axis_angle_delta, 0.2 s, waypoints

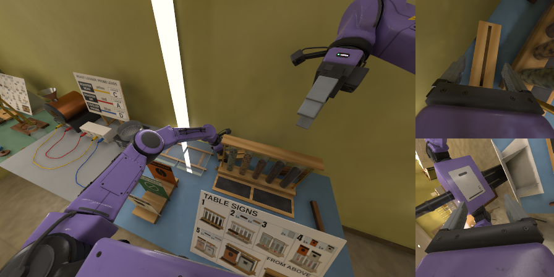R 402 -142 1288, -64 35 -69, 56 -40 -72, 82. L 653 5 810, 17 -57 -81, -96 -28 0, 82. Base. Camera 128 16 1476, 67 14 -73, 20 -98 0

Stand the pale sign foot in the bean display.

right position: 0.0 0.0 0.0
left position: -0.1 0.0 -0.9
base: 0.0 0.0 0.0
